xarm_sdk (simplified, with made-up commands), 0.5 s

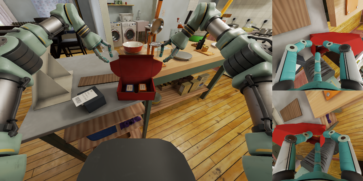R 657 -174 1058, 12 49 -86, -51 -72 -48, 36, tips 0 -25 147, 23 13 146, -23 13 147. L 656 175 1056, 12 -50 -86, 50 -72 48, 36, tips 0 26 146, 23 -13 147, -23 -13 146. Base. Head 0 42. Camera 111 0 1285, 74 0 -67, 0 -100 0
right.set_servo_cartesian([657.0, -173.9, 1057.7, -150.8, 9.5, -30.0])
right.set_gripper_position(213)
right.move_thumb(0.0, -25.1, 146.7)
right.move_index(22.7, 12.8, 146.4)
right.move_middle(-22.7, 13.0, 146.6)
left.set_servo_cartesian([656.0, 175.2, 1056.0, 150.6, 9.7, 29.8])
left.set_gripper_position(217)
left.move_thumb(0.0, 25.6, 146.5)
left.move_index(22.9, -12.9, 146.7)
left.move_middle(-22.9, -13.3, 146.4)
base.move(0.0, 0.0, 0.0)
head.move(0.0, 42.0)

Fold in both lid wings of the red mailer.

right.set_servo_cartesian([657.2, -152.9, 1019.9, -150.2, 8.7, -28.2])
right.set_gripper_position(112)
right.move_thumb(0.0, -15.5, 146.7)
right.move_index(15.3, 9.0, 146.4)
right.move_middle(-15.3, 8.2, 146.6)
left.set_servo_cartesian([654.4, 152.5, 1018.5, 150.1, 8.7, 29.1])
left.set_gripper_position(110)
left.move_thumb(0.0, 16.0, 146.5)
left.move_index(13.7, -8.1, 146.8)
left.move_middle(-15.5, -9.4, 146.5)
